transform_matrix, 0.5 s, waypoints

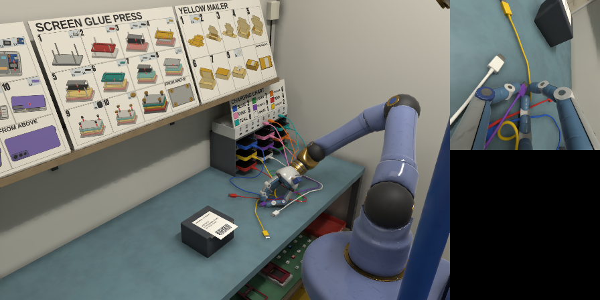R 476 -93 20, 30 76 -58, 91 -5 41, 18, tips 0 -17 146, 14 8 146, -14 9 147. Base. Camera -130 816 759, 59 -67 -45, -75 -66 0
matrix: -0.283 0.911 0.300 0.476 0.647 -0.050 0.761 -0.093 0.708 0.409 -0.575 0.020; gripper: 0.018; thumb: 0.000 -0.017 0.146; index: 0.014 0.008 0.146; middle: -0.014 0.009 0.147
base: 0.000 0.000 0.000

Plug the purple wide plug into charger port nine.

matrix: -0.313 0.890 0.330 0.475 0.564 -0.105 0.819 -0.094 0.764 0.443 -0.470 0.019; gripper: 0.017; thumb: 0.000 -0.018 0.147; index: 0.014 0.008 0.145; middle: -0.013 0.008 0.146
